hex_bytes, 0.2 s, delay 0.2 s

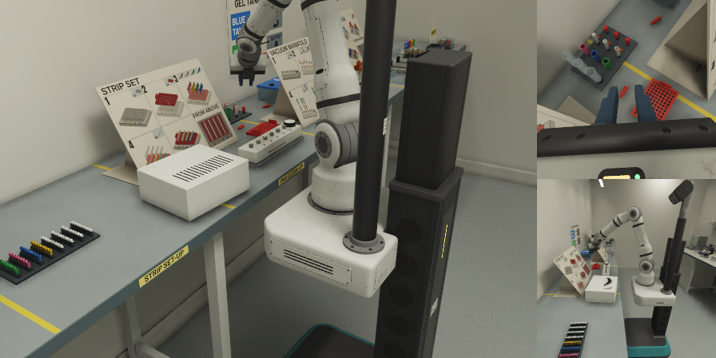R -84 429 1644, -11 75 65, 99 4 12, 22. Base. Camera 1463, -1 43 90, 100 2 0

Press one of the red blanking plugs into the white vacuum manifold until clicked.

9467D3A9473E80684ECC4800800800
